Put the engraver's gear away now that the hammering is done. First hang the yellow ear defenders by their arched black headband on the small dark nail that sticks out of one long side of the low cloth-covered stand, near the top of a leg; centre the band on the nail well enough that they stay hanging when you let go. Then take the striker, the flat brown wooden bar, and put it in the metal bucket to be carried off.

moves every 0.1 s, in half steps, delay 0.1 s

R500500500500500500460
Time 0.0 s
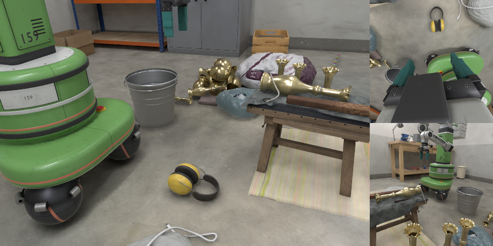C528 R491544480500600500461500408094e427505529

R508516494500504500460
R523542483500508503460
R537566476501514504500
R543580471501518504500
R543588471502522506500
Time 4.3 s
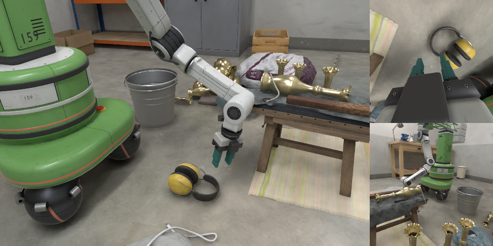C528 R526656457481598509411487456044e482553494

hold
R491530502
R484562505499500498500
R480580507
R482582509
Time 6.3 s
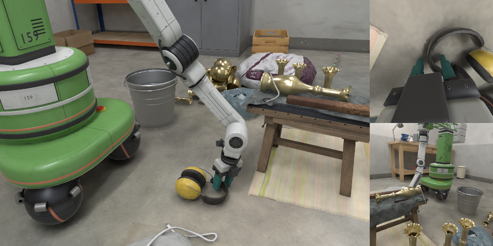C528 R527682457480598507415487448044e493557469

R500500500500498500500
hold
R500500500
hold
R500500500500500500460
R500500500500500500460
R500498500500500500460
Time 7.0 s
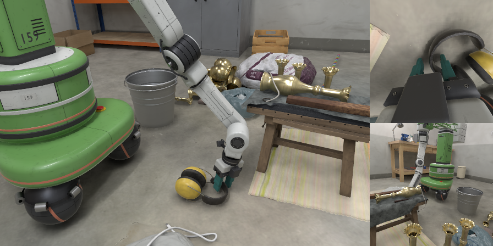C528 R527683457480598507416487447044e494556468

hold
R500500500500500500462
R500500500
hold
hold
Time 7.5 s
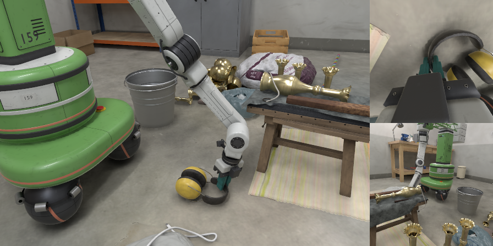C528 R527683457480598507416487447012e494556468

R501496502
R503474500
R503450500
R501432502500500500500e460496581
R504422505501496494500
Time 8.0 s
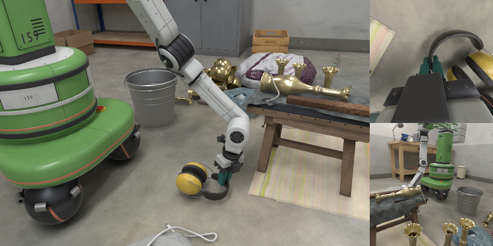C528 R528676457481598507416488448012e490557476

R508412507503492490500
R513408508505486484500
R516410508507484475500
R518422511509482471500
R520434510509480471500
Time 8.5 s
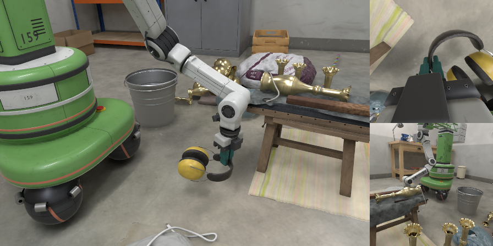C528 R531653459497599510421504439012e477553496

R523446511509480471500
R523454511507480470500
R521462512507480470500
R519466513507480470500e476500508
R518472511509480471500e480502503
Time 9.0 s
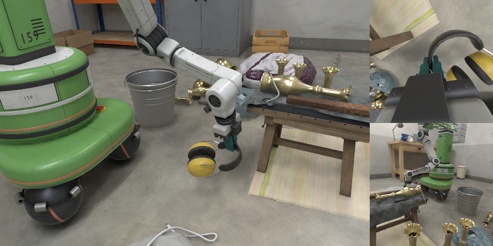C528 R536641462523595519439530427012e467552503

R518476511509480471500
R520478510506480471500
R519480513507480470500
R518484511509480471500
R517486510509480471500
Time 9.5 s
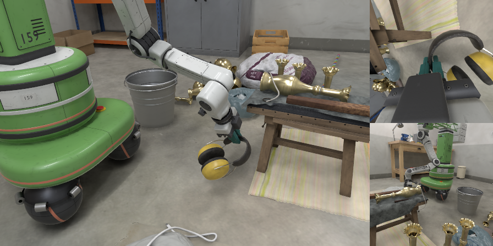C528 R542635465544584533465550421012e461553502

R515488511507480470500
R514490512507480470500
R515492514507480470500
R514492512507480470500
R515494511507480470500e500516470
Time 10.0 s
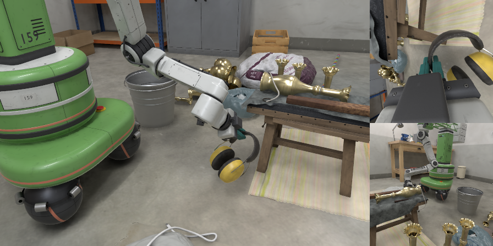C528 R546633469558566548496561421012e456558495

R515496514509480471500e505516466
R512498513509482471500
R512500513507482470500
R512500516506480471500
R512500516507480472500
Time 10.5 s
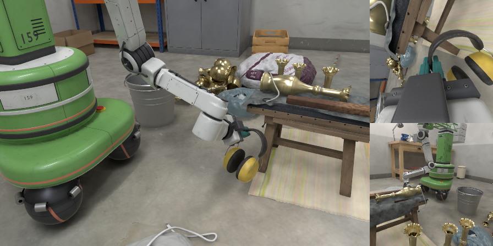C528 R550632473564544563527564428012e457562485

R509500516507484475500
R507502512505488479500
R504500509
R501500502500498497500
hold
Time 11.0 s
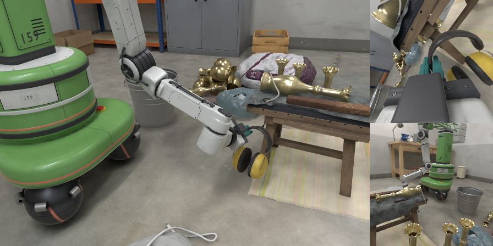C528 R552632476563530572546561435012e458566474

hold
R510500517498502497500
R522502536497506492500
R527502547500506493500
R527502547499506496500
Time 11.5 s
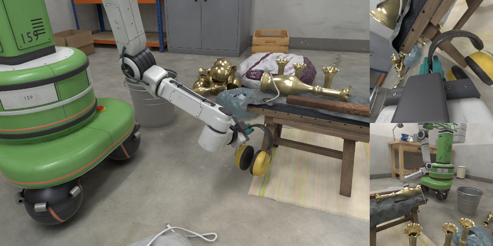C528 R555633481565528570546559434012e458565475

R522500541e509494516
R518500534e508494511
R514502522e508500501
R509508516
R505510506
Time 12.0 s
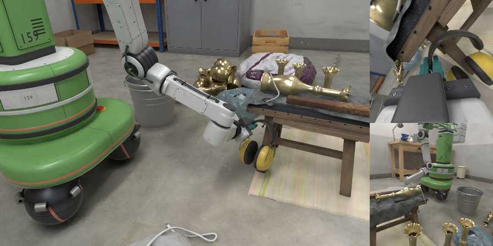C528 R560634490567527569546558433012e460564478

R501510502
R499506498
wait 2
R500500500
R500500500500500500540
R500500500500500500540
